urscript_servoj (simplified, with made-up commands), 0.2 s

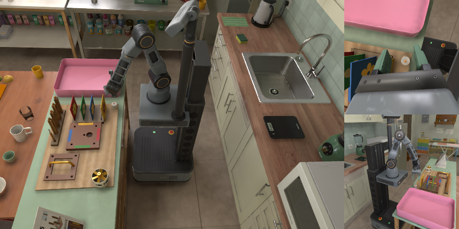R joints -21 11 143 120 -45 141, 360 -7 145, 22 -57 -79, -93 -36 0, 54. Torso joints 516. Base. Camera 106 1133 1336, -8 -62 -78, -100 4 7
servoj([-0.3679, 0.1963, 2.4890, 2.0879, -0.7782, 2.4631])
rq_move(109)
set_torso([0.516])
set_base([0.000, 0.000, 0.0000])

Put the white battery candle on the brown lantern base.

servoj([-0.4411, 0.3218, 2.4787, 2.0371, -0.7393, 2.6280])
